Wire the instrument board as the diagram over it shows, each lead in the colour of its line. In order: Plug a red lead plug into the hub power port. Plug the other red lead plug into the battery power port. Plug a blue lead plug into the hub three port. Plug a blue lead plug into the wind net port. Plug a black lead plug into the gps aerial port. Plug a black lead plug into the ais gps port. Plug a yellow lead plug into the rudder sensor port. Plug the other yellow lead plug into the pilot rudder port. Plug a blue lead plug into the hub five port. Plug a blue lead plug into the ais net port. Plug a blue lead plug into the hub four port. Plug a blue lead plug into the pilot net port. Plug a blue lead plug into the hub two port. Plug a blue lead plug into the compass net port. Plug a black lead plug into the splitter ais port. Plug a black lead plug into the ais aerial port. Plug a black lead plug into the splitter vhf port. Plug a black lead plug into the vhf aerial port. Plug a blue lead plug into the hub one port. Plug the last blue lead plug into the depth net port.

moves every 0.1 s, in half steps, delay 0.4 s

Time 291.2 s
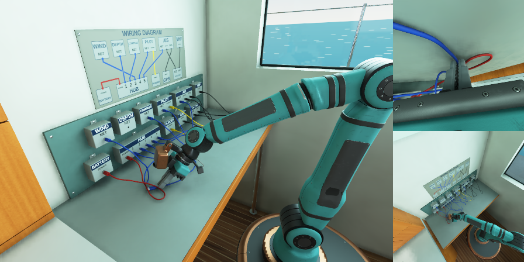C525 R459628403433570476533500406003

R524498523
R531498526
R537498526
R538498524
R536500519
R528500512
R519500507
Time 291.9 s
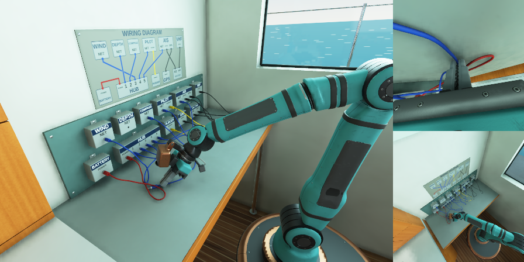C525 R461628406433570476533500406003

R509500503500500500522
R506500502
hold
hold
hold
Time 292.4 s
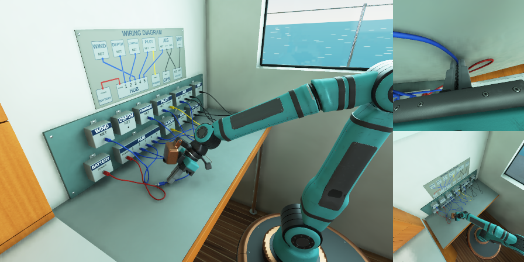C525 R467628410432570476533500406003

hold
R494500492501494498496
R488498487501488498500
R477498481501478498500
R470498478500472500500
R467498476500474500500
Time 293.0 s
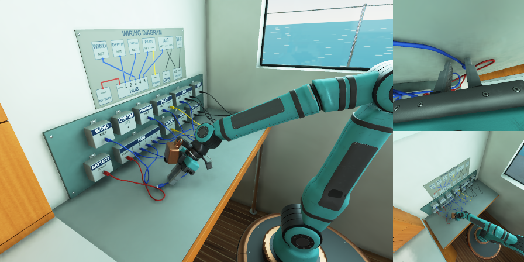C525 R468628410433570477533500406025

R465498475499480502500
R470500480500488500500
R479500484
R499498497500500500500
R501498498500500500500
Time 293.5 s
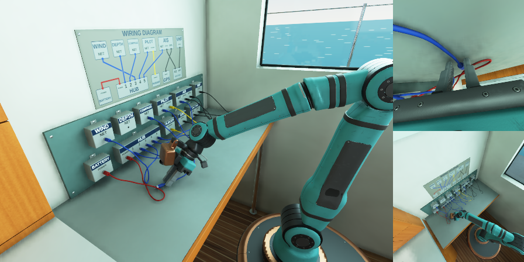C525 R464628407437571468545500411021

hold
hold
R502498501
R500498500
R500494500500498500500
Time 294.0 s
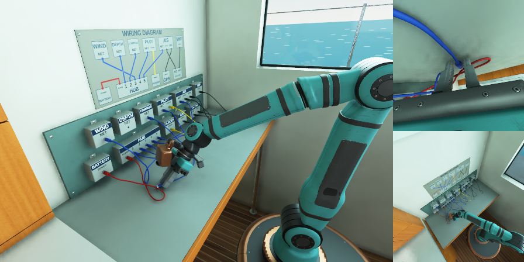C525 R462628405439571466549500413021

R501490498499496502500
R495490497
R490492494
R488496493
R490498494
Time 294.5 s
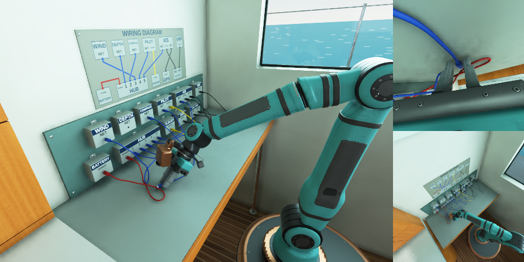C525 R462628406438571466549500413021

R496502495
R499504497
R501506498
hold
R502502501
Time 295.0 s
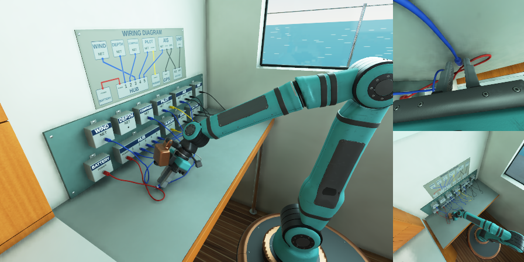C525 R460627405438570464550500413021

hold
R502500501500500500479
hold
hold
hold
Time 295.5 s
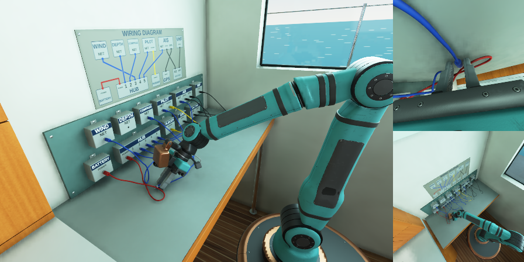C525 R459628404438570464550500413021

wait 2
R515482514
R525460528501502498500
R518422541500514500500
R499394546500528500500
R477386549500546500500
R465392552502560501500
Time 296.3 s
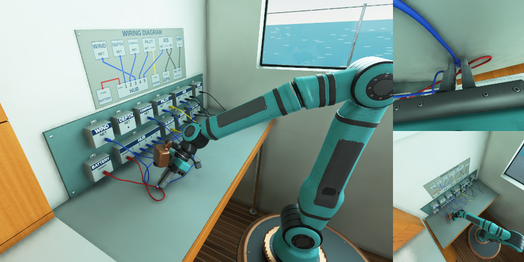C525 R459628405438570464550500414012

R463404551502568501500
R462416551501570503500
R464422549502568502500
R464428548501568504500
R460430551502568502500
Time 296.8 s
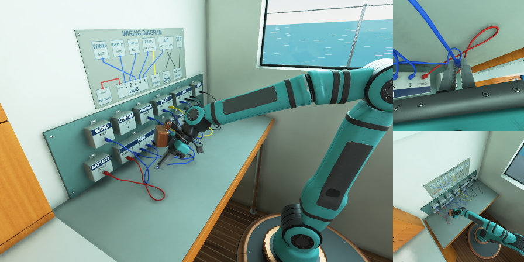C525 R459610414433571477532499405012

R455430555502568502500
R443432565502566502500
R424438575501560504500
R416450576501546504500
R419472564501528502500
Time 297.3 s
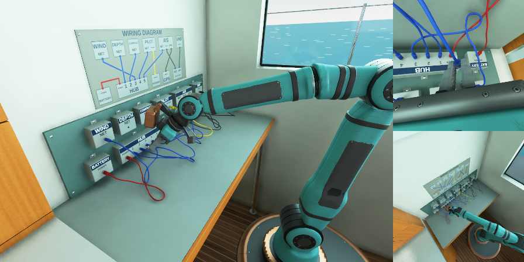C525 R451595424430570511485500401012

R440490545
R467498523
hold
hold
hold
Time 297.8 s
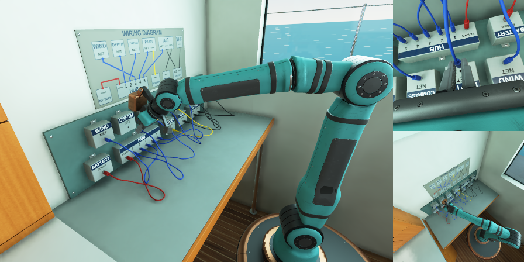C525 R437584438438570536450500413012

hold
hold
hold
hold
hold
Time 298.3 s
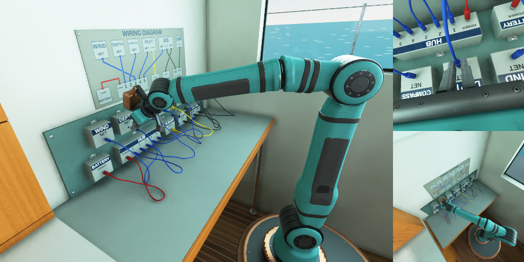C525 R433584441438570537449500414012

R499496503
R493496504
R490496506
R488496507
R489496509
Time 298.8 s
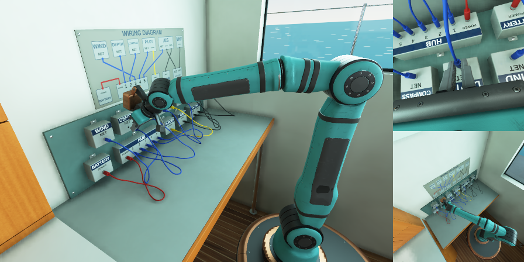C525 R433584441439570537449500414012

R489496509
R489498509
R489498509
R485500509
R483500510
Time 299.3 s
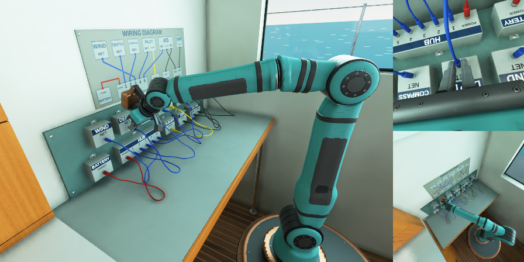C525 R430584442439570537449500414012

R479502512
R503498501501500502500
hold
hold
hold
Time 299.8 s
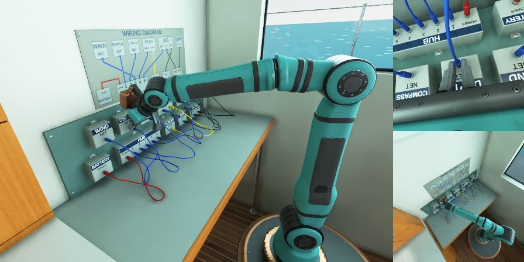C525 R429584443439571537448500414012

R508496498
hold
R508496498500500500500
R508496498501500502500
hold
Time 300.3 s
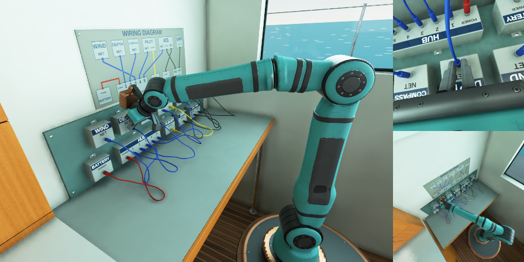C525 R428584443439570537448500414012

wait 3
R506496499499500498500
R504496500498500497512
hold
R502496499
R500498500
R503494498
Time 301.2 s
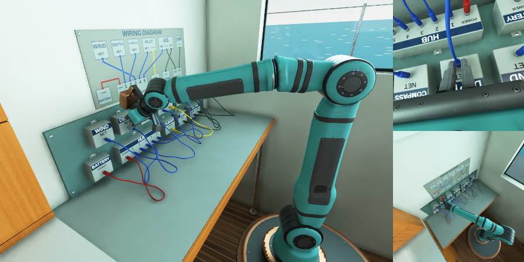C525 R429584443438569537449500414012

R523476488
R547454477
R579434472502500503500
R602426472504500507500
R622430483507500512500
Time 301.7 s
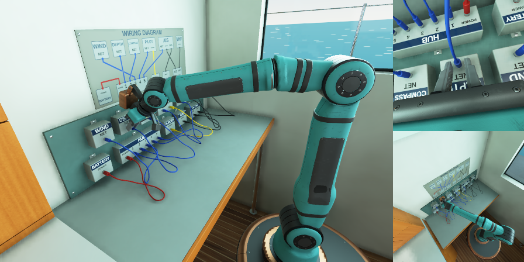C525 R429584443439570537449500414024

R633438492510500517540
R638452504513500522540
R641462513514500524540
R641472518515500526533
R643474521515500526500
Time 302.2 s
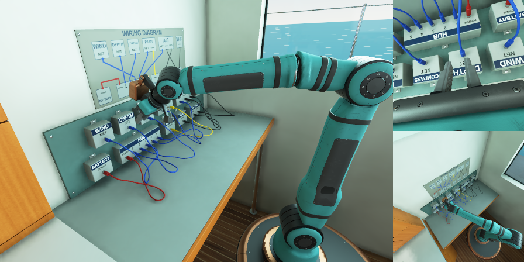C525 R443573438437568538449500414024

R643476521516500527500
R644476523515500526500
R644476523514500524500
R641476521513502522500
R620480517510502517500
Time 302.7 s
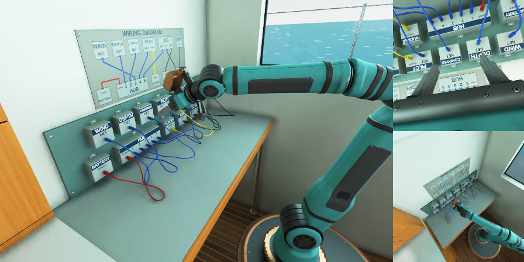C525 R471565441427552544449500414080

R593484515508502514500
R555490509
hold
hold
hold
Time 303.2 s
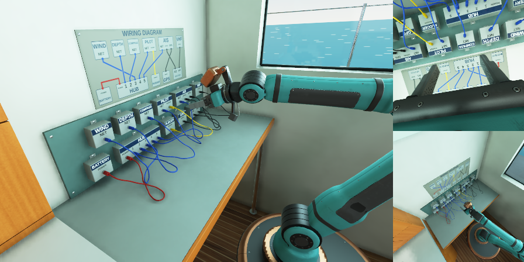C525 R499560445419535548449500414080

hold
hold
hold
hold
R498500501
hold
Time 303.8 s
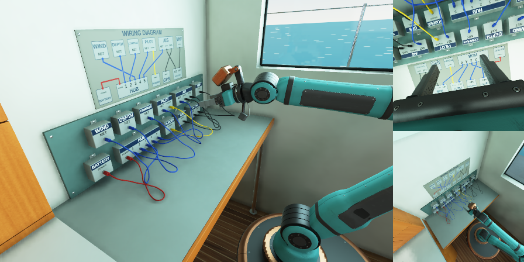C525 R506559446419531549448500414080

hold
hold
hold
hold
hold
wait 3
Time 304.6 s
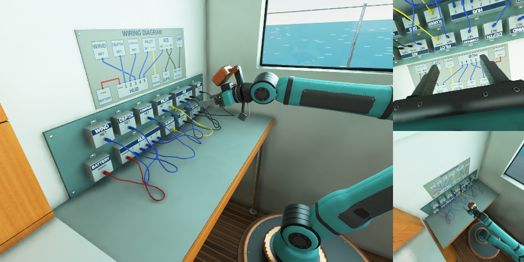C525 R506559446419531549448500414080

hold
hold
hold
hold
hold
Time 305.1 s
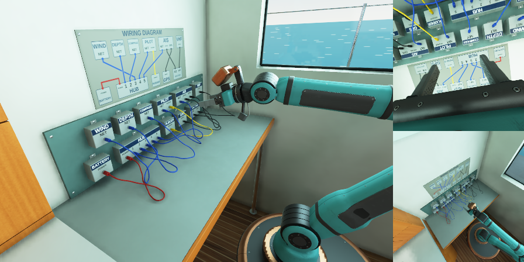C525 R506559446419531549448500414080

done
